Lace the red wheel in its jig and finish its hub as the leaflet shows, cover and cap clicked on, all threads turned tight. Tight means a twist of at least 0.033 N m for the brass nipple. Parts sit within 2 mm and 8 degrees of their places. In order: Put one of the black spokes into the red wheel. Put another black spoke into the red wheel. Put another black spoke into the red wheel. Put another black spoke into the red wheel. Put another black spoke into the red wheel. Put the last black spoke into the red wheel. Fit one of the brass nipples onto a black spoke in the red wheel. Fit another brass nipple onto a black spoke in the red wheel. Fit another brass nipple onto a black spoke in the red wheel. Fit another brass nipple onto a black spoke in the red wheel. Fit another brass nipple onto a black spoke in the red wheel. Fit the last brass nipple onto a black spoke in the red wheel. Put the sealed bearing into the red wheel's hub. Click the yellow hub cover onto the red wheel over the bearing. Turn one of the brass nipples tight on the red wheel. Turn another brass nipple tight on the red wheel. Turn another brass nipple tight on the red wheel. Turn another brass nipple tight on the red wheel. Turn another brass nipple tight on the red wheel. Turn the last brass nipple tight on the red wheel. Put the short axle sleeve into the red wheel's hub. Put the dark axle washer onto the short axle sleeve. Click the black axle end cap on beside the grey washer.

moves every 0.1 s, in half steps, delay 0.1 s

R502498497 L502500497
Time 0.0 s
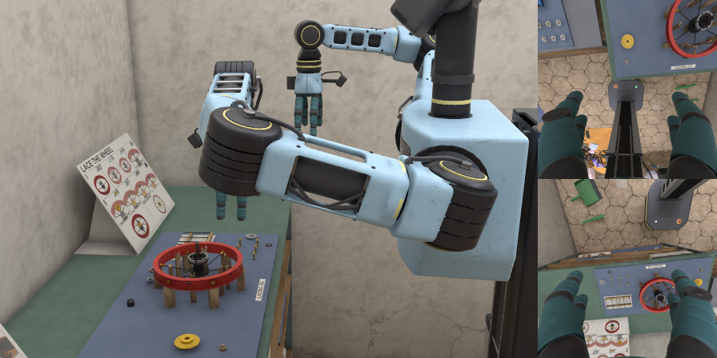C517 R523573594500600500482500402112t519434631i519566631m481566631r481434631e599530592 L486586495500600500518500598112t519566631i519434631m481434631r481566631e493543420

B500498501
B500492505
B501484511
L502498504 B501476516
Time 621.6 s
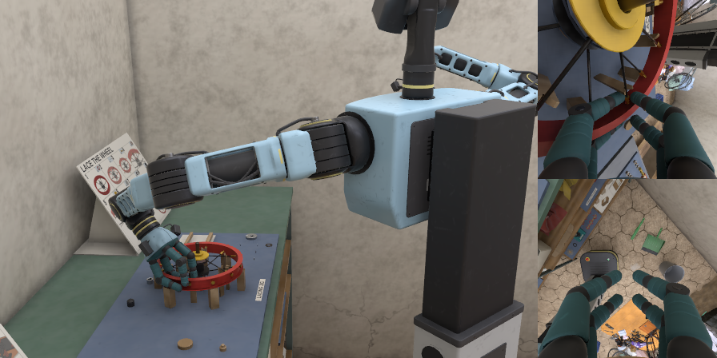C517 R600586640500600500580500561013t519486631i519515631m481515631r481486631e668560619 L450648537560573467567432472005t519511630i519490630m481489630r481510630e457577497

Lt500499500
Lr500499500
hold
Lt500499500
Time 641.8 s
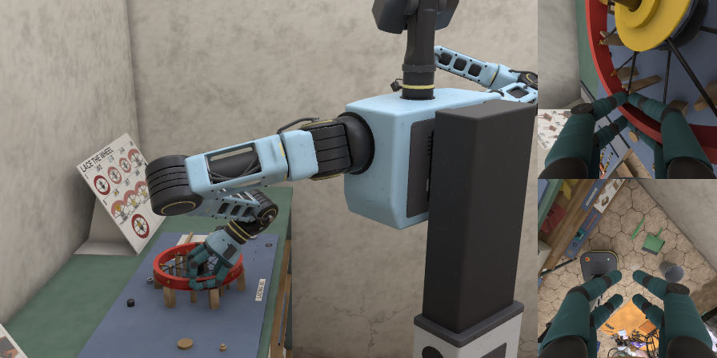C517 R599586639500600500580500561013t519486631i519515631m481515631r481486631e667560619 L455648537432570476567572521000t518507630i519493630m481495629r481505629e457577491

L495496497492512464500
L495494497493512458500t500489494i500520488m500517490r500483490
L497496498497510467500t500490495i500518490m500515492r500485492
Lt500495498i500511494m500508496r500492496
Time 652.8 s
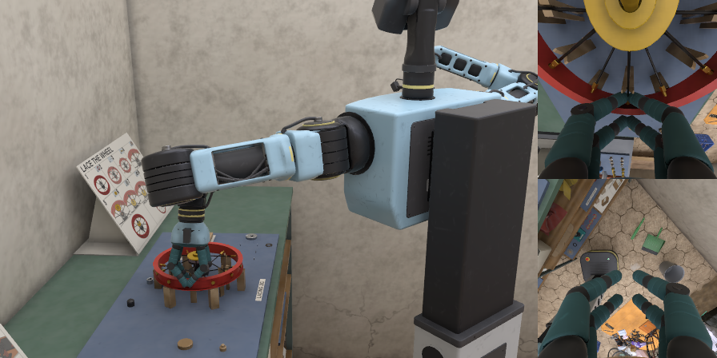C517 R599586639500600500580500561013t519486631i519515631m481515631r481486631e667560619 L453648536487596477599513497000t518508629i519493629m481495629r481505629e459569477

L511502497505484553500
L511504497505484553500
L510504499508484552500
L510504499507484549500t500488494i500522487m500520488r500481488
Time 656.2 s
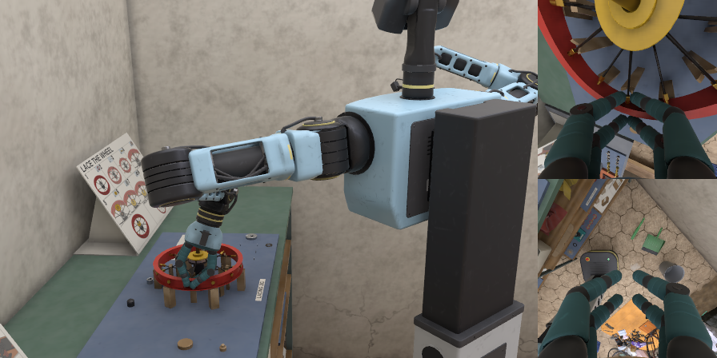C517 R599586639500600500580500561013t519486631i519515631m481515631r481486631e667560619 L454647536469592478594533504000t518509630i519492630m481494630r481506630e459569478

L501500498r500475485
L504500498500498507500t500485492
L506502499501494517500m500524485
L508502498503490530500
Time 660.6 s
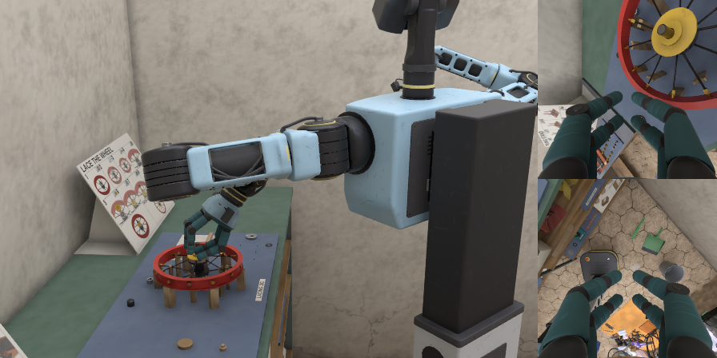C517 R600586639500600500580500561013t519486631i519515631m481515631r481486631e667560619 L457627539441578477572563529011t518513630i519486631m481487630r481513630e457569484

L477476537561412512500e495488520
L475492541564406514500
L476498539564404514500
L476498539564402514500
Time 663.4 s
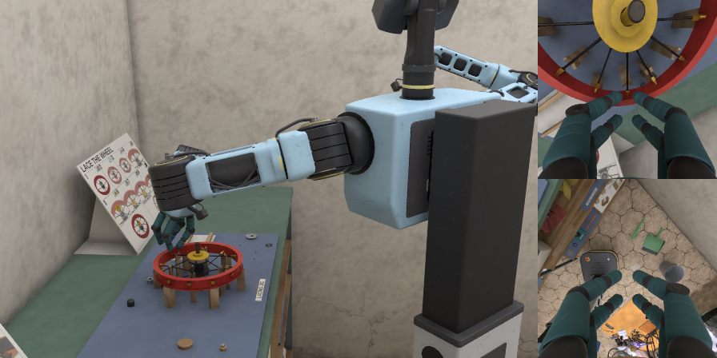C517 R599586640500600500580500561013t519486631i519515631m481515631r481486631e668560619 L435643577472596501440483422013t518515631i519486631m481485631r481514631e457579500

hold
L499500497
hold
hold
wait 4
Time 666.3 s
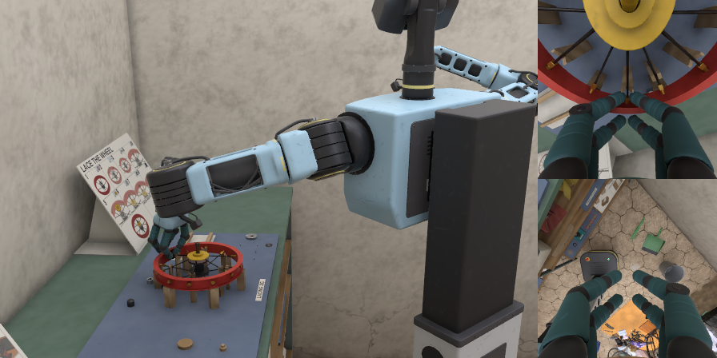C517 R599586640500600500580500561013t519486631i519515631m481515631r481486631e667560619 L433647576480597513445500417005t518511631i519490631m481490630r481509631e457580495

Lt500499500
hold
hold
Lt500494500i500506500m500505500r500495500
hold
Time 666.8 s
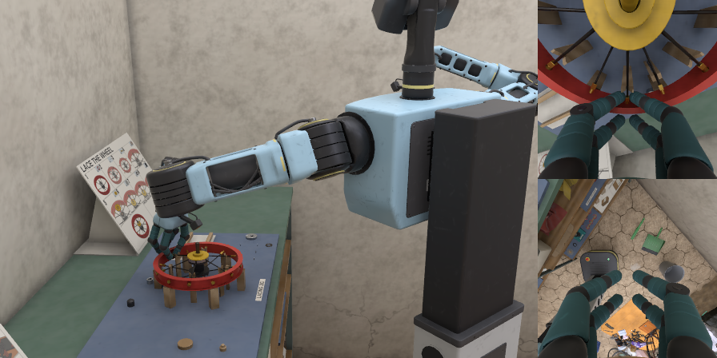C517 R599586640500600500580500561013t519486631i519515631m481515631r481486631e667560619 L433647576480597513445500417004t518510631i519490631m481489631r481510631e457580495

Lt500499500i500501500m500505500r500495500
Lt500495497i500507496m500505497r500495497
Lt500489494i500517491m500514493r500486493
Lt500483491i500526485m500522486r500478486
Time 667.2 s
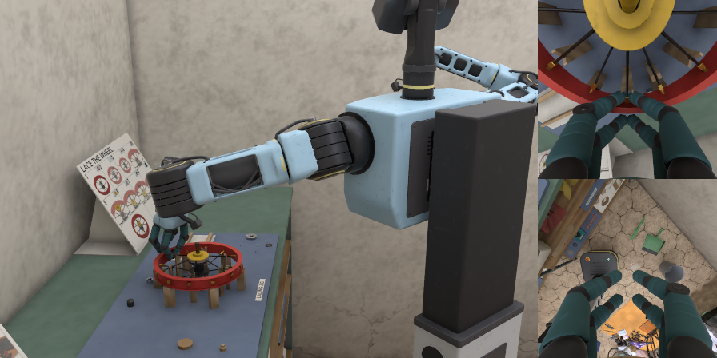C517 R599586639500600500580500561013t519486631i519515631m481515631r481486631e667560619 L433647576480597513445500417001t518508632i519491632m481493631r481507631e457580495

L499500497507498497500t500483491i500527484m500523486r500477486
L499498494515494491500
L499500490528490482500
L498500487541484471500
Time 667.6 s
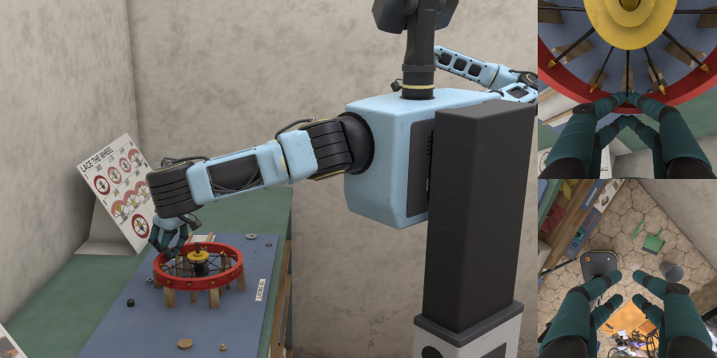C517 R599586640500600500580500561013t519486631i519515631m481515631r481486631e668560619 L433647576483597518446506416000t518507631i519492631m481495630r481505630e458580491

L497502486551480463500
L494504487556478459500
L494504487557478458500
L494506487557480458500
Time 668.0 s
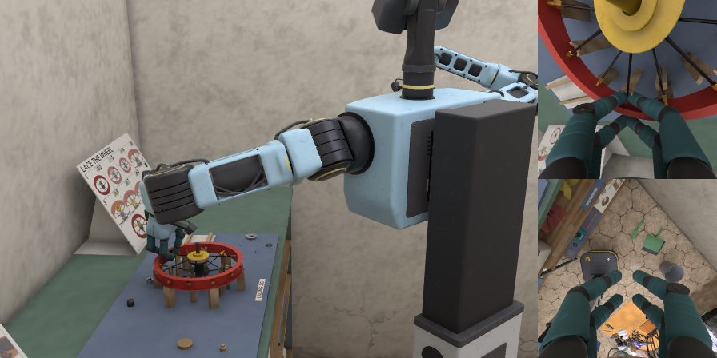C517 R599586639500600500580500561013t519486631i519515631m481515631r481486631e668560619 L433648575500590544461540417000t518507631i519492631m481495630r481505630e460578481

L496506488552480462500
L495504490542482470500
L495502492530488478500
hold
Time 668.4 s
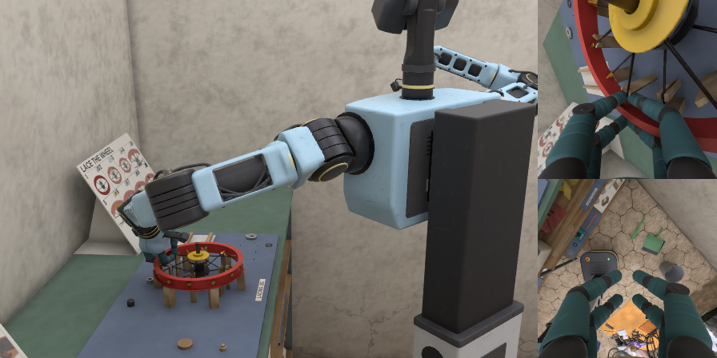C517 R599586639500600500580500561013t519486631i519515631m481515631r481486631e667560619 L432649574511574566479567428000t518507631i519492631m481495630r481505630e461579476

L501500498502500501500
L502498501485506512500
L502496504475510522500
L504494505467512527500
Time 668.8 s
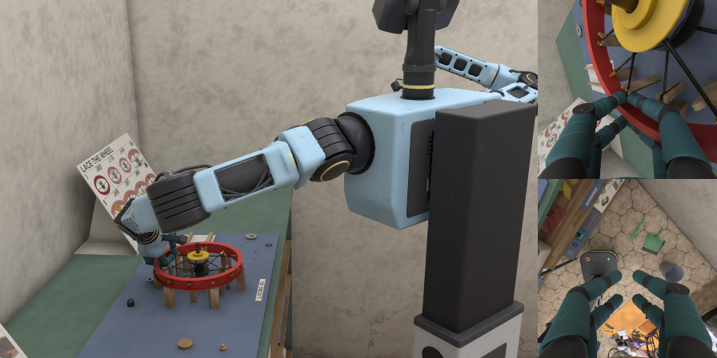C517 R599586640500600500580500561013t519486631i519515631m481515631r481486631e667560619 L432649574511573567480568429000t518507631i519492631m481495630r481505630e461579476

L502492504471510524500
L502494501
hold
hold
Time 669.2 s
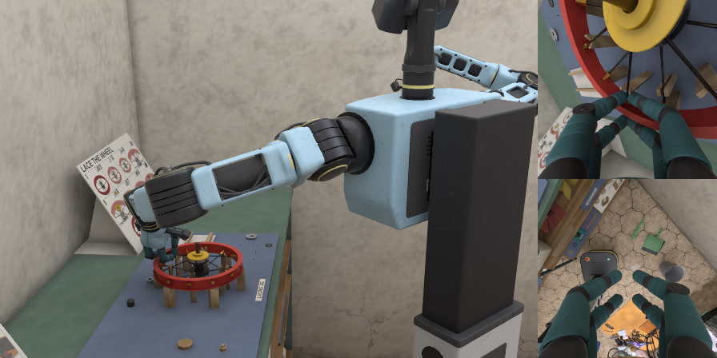C517 R599586640500600500580500561013t519486631i519515631m481515631r481486631e667560619 L432648575505583555469554422000t518507631i519492631m481495630r481505630e460578478

hold
Lt500488494i500520489m500517490r500483490
Lt500496498i500507497m500506497r500494497
Lt500501500i500499500m500499500r500501500
Lt500503500i500497500m500497500r500503500
Lt500504500i500496500m500496500r500504500
hold
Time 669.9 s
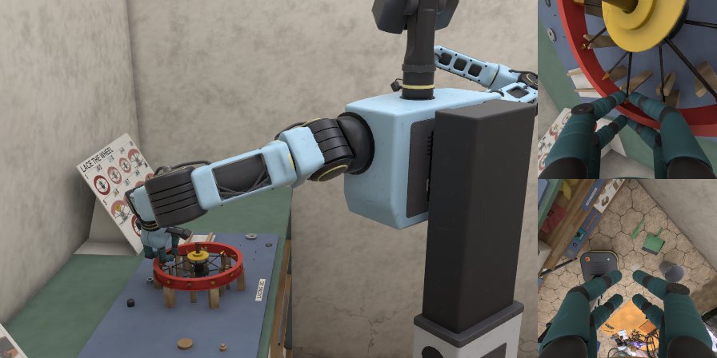C517 R599586639500600500580500561013t519486631i519515631m481515631r481486631e667560619 L432648574505583555468553422004t518509631i519489632m481492630r481508631e460578478

Lr500503500
Lt500501500m500498500r500503500
L501498498497500501500m500498500
L504494498490504508500
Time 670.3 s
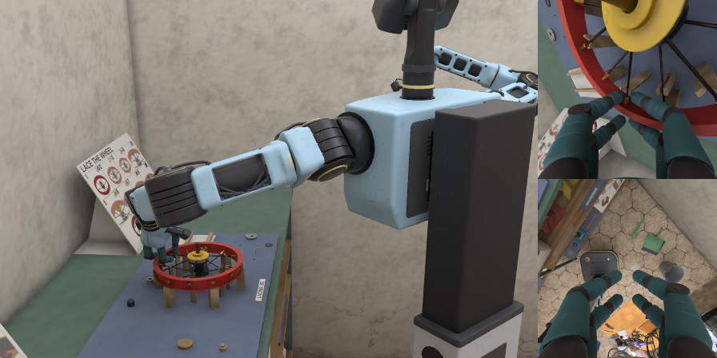C517 R599586639500600500580500561013t519486631i519515631m481515631r481486631e667560619 L432648574505583555468553422008t518512631i519487632m481490630r481511630e460578478

L507488500478508517500t500502500i500498499m500497500r500502500
L511486505455518531500
L514484511433526548500i500499500m500498501r500502501e480504582
L514488518414532559500e479510621
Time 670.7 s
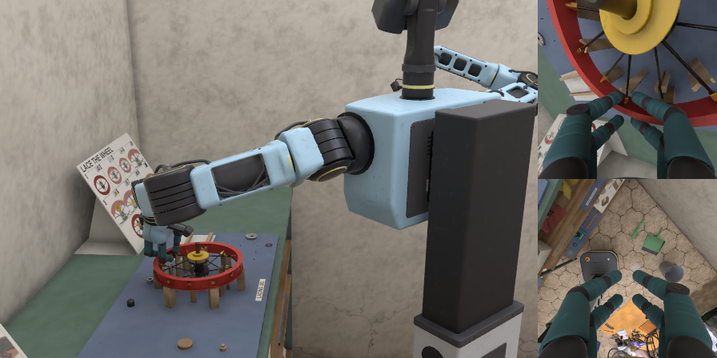C517 R599586639500600500580500561013t519486631i519515631m481515631r481486631e667560619 L433647574498592540457536417011t518514631i519486631m481487630r481513631e459578484

L513492525404536567500r500500501
L513498525400538567500t500496499i500505498m500505498r500495498
L512504522402536564500t501500500i500501500m500501500r500498500
L509508515417528554500t501500500r500499500
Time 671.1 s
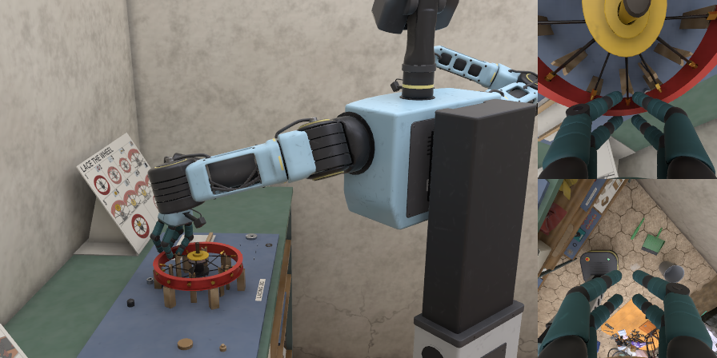C517 R599586640500600500580500561013t519486631i519515631m481515631r481486631e667560619 L435647577471596497439479424010t518513631i519487631m481487631r481513631e457580503

L506508509434522542500r500502501
L502508504457514527500
L500506500473508516500t500499500i500501500r500499500
Lt500497499i500505498m500505498r500494498
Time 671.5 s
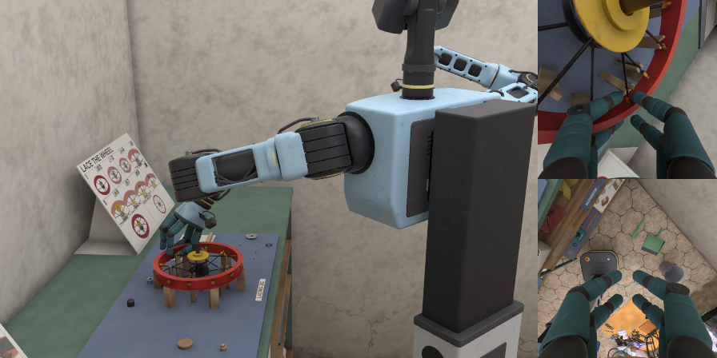C517 R600587640500600500580500561013t519486631i519515631m481515631r481486631e668560619 L435648578445576467441436451010t519513631i519487631m481488631r481512631e462583523

Li500505498
L499502497m500505498
Li500503499
hold
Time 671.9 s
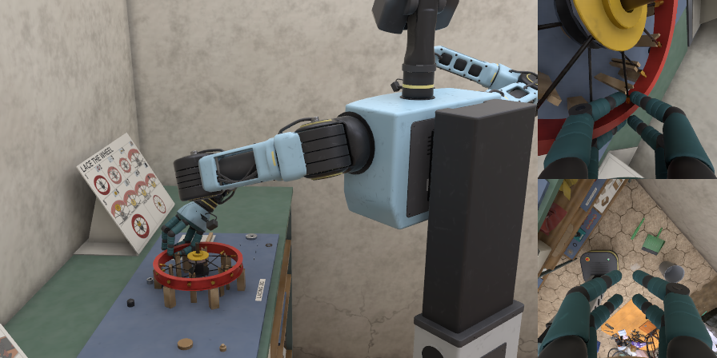C517 R600586640500600500580500561013t519486631i519515631m481515631r481486631e668560619 L435648578441573464443431455003t519510630i519491630m481492629r481507630e463584526

hold
hold
hold
hold
L499500494
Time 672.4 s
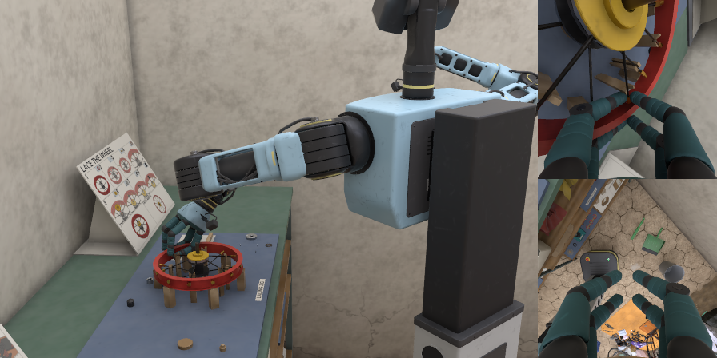C517 R600586640500600500580500561013t519486631i519515631m481515631r481486631e668560619 L435648578442573464443431455003t519510630i519492630m481492629r481507630e463584526

hold
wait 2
Lt500495498i500507497m500507497r500493497
L499500497t500490496i500515493m500515493r500485493
Lt500487494i500521489m500520489r500480489
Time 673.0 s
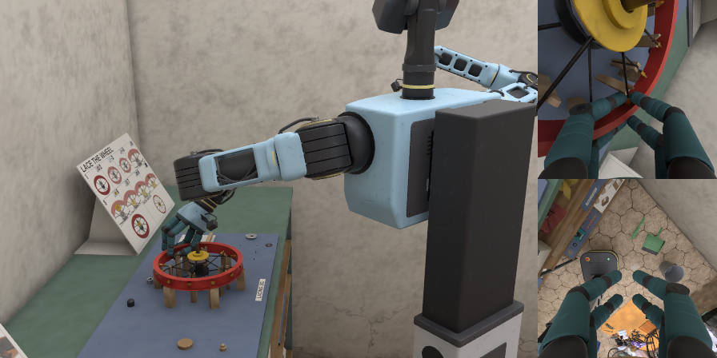C517 R600586640500600500580500561013t519486631i519515631m481515631r481486631e668560619 L435648578442573464443431455002t519510630i519492630m481493629r481507629e463584525

Li500521488r500481489
L498498496505500496500t499488494m500519489r500481488
L497496493515496491500r500481489
L495496492532490482500
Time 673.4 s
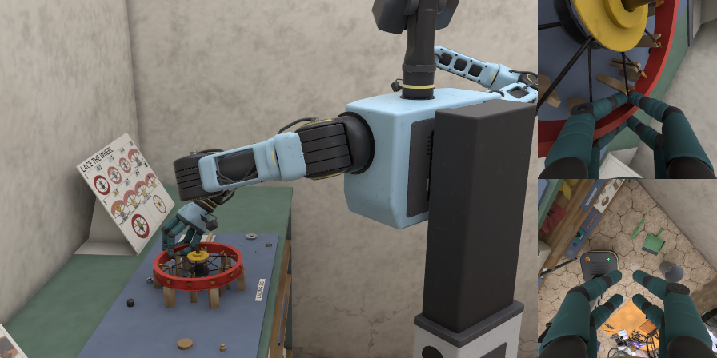C517 R600586640500600500580500561013t519486631i519515631m481515631r481486631e668560619 L435649578442573464443432455000t519508629i519493629m481494629r481505629e463584525

L493494489550484472500t500488494
L491492488562480465500
L491492485566478461500
L491494485565476460500
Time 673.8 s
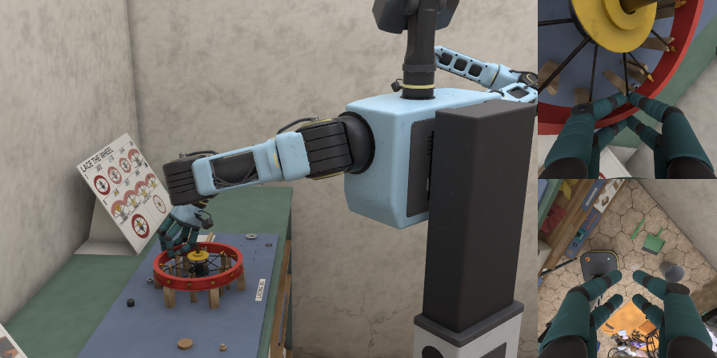C517 R600587640500600500580500561013t519486631i519515631m481515631r481486631e668560619 L434648578455587480439454436000t518508629i519493629m481494629r481505629e459582514

L491496485566474458500
L491498485566474458500e499482398
L492498483565476456500
L492500483565476456500
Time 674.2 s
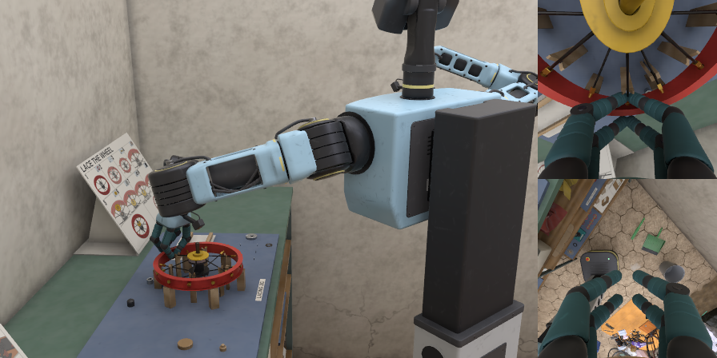C517 R600586640500600500580500561013t519486631i519515631m481515631r481486631e668560619 L433648576482597515445503416000t518508629i519493629m481494629r481505629e458579492

L492502483565476456500
L492504483563476455500
L493506484563476455500
L492506486557478458500
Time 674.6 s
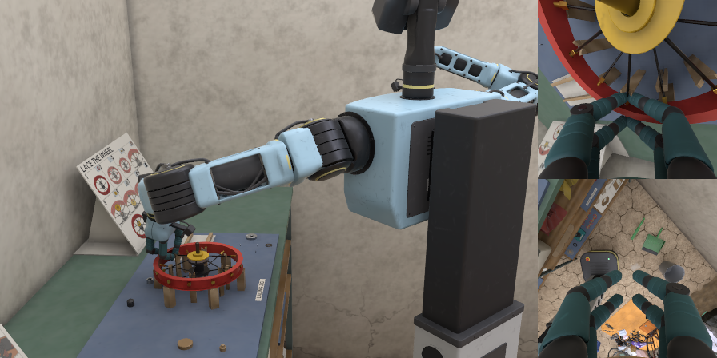C517 R599586639500600500580500561013t519486631i519515631m481515631r481486631e668560619 L433648575503587549464546419000t518507629i519493629m481494629r481505629e460578479

L491506488547480466500
L492504490534486476500t500490495i499521488
hold
L498502496503500499500
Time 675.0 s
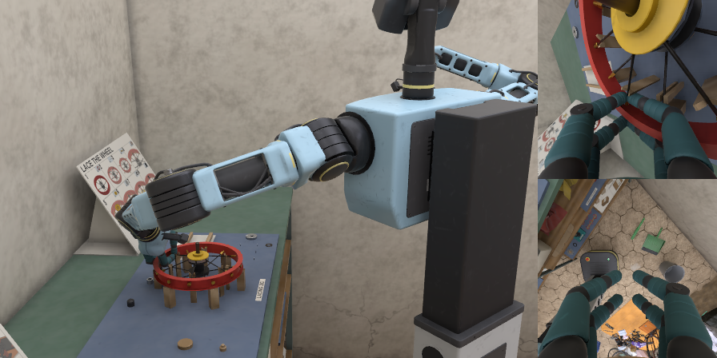C517 R600586639500600500580500561013t519486631i519515631m481515631r481486631e668560619 L432648574512572569482570431000t518507628i519493629m481494629r481505629e462579475

L500500500485506512500
L501498503475510522500t500491496i499521487r500480488
L500496504467510527500
L501496503471508524500
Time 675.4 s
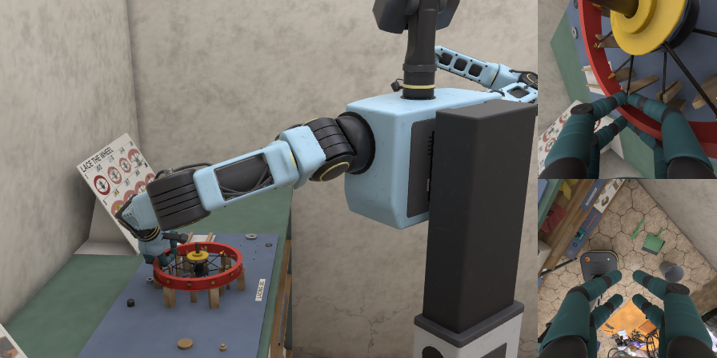C517 R600586640500600500580500561013t519486631i519515631m481515631r481486631e667560619 L432648574511575565478566428000t518506628i519493629m481494629r481505629e461578476

hold
Li499521488
L497500498
hold
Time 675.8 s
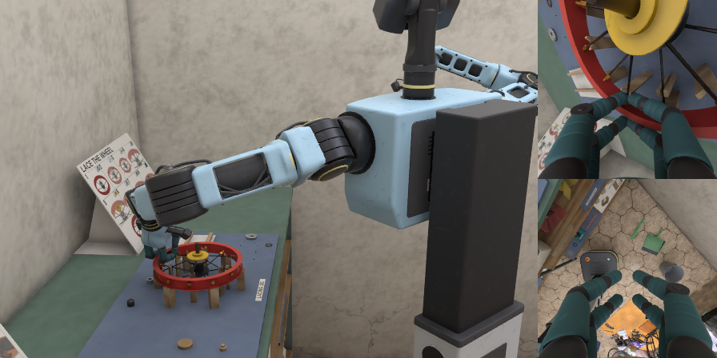C517 R600586640500600500580500561013t519486631i519515631m481515631r481486631e667560619 L433648574505583555469554421000t519506628i519493629m481494629r481505629e460578478

hold
L499500497
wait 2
Li499521488
Lt500492497i499518490m500517491r500482490
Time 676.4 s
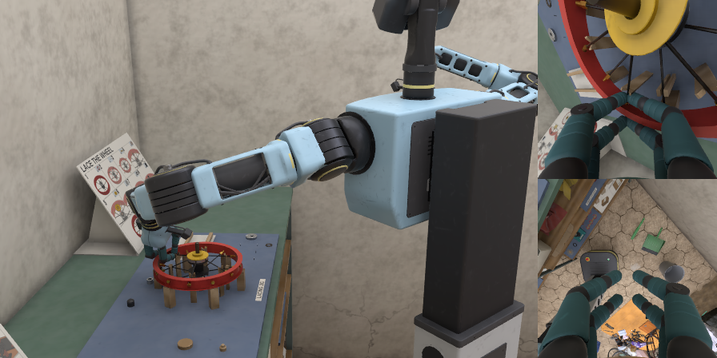C517 R600586640500600500580500561013t519486631i519515631m481515631r481486631e667560619 L433648574505584555469553421000t519507628i519494629m481494629r481505629e460578478

Lt500497499i499508497m500507497r500492497
Lt500501500i500499500m500499500r500501500
Lt500503500i500497500m500496500r500504500
hold
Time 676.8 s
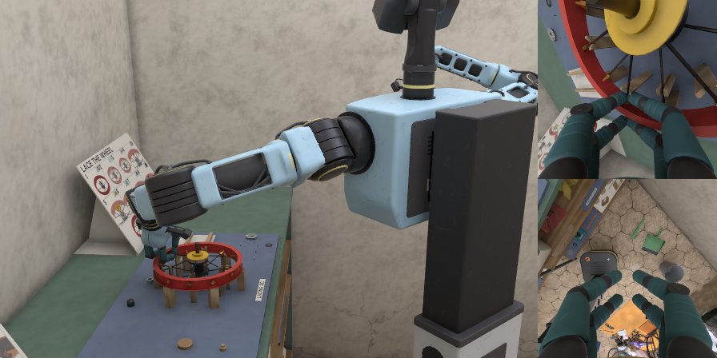C517 R599586640500600500580500561013t519486631i519515631m481515631r481486631e667560619 L432648574505584555469553421001t519508629i519491630m481492629r481507629e460578478

hold
Lt500499500r500501500
L502496497t500499500
L501494494m500501500r500499500
L501488491496502502500
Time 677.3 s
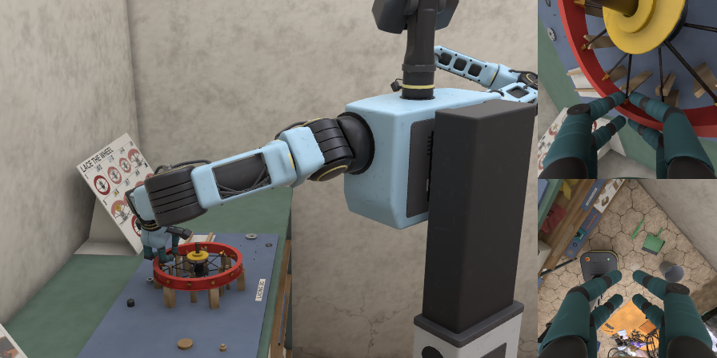C517 R599586639500600500580500561013t519486631i519515631m481515631r481486631e667560619 L432648574505584555469553421003t519509629i519490629m481490629r481509629e460577478

L502482489491504504500
L503482495483508508500m500499500r500501500
L506486501475510513500t500503501i500498501m500497501r500504501
L507492507471512517500t500504502i500497502m500496502r500505502
